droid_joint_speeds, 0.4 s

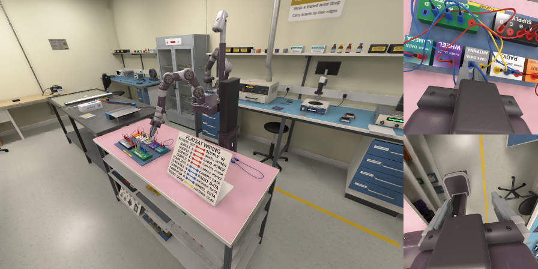R joints 19 -19 43 110 0 46 -19, 310 -273 312, 0 0 -100, 0 -100 0, 94. L joints 52 26 59 80 55 -24 -21, 271 576 101, 2 57 -82, 100 -4 0, 14. Torso joints 856. Base. Camera -903 1273 773, 58 -67 -47, -77 -64 -3

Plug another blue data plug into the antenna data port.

[0.00, 0.00, 0.00, 0.00, 0.00, 0.00, 0.00, 0.00, 0.00, 0.05, 0.02, -0.05, -0.03, -0.01, 0.04, 1.00, 0.000, 0.000, 0.000, 0.000]
